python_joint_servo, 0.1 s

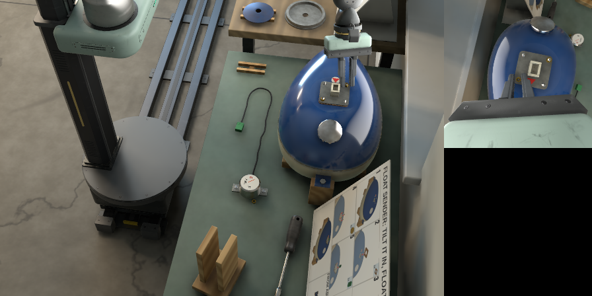R joints 9 58 5 57 -36 58 83, 749 -187 228, 13 -46 -88, -96 -29 1, 14. Torso joints 583. Camera 680 -1315 1399, -14 59 -80, 98 19 -4
arm.servo_j([0.165, 1.012, 0.084, 0.996, -0.624, 1.018, 1.454])
arm.gripper.move(0.014)
torso.move(0.583)

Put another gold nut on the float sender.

arm.servo_j([0.300, 0.986, 0.244, 1.036, -0.569, 0.949, 1.067])
arm.gripper.move(0.024)
